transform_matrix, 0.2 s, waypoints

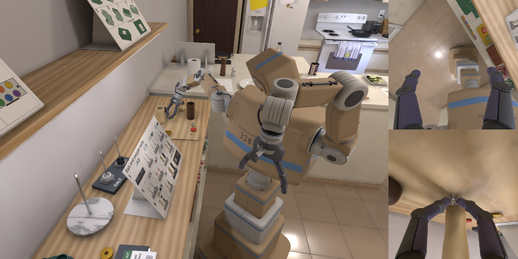R -32 -773 29, 54 -5 -84, 9 100 0, 12, tips 0 -14 147, 0 14 147. L 377 157 374, 0 0 -100, 0 -100 0, 126, tips 0 75 146, 0 -74 147. Base. Camera 900 362 902, -60 -57 -56, -69 72 1
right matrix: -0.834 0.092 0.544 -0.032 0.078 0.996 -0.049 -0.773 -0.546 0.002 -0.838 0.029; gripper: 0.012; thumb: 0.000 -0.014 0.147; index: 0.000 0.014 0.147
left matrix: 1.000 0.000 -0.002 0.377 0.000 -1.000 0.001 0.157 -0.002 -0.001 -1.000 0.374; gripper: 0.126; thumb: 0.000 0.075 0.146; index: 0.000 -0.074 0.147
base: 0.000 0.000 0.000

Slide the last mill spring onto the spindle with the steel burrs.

right matrix: -0.836 0.085 0.543 -0.032 0.071 0.996 -0.046 -0.772 -0.545 0.000 -0.839 0.029; gripper: 0.000; thumb: 0.000 -0.006 0.143; index: 0.000 0.003 0.143
left matrix: 1.000 0.000 -0.001 0.378 0.000 -1.000 0.000 0.157 -0.001 0.000 -1.000 0.374
base: 0.000 0.000 -0.001
